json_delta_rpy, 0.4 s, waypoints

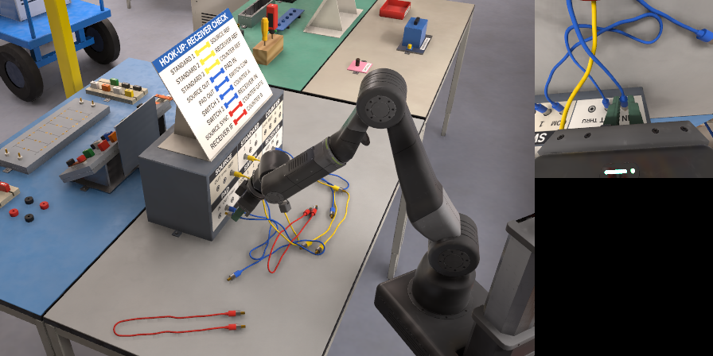R 487 389 86, 38 32 -87, -64 77 0, 13. Camera -656 863 1136, 72 -36 -60, -44 -90 0

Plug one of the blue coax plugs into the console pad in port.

{"arm": {"position": {"x": 3.4, "y": 2.0, "z": -17.4}, "rotation": {"roll": -0.1, "pitch": -0.1, "yaw": 0.2}, "grip": 0.00}}
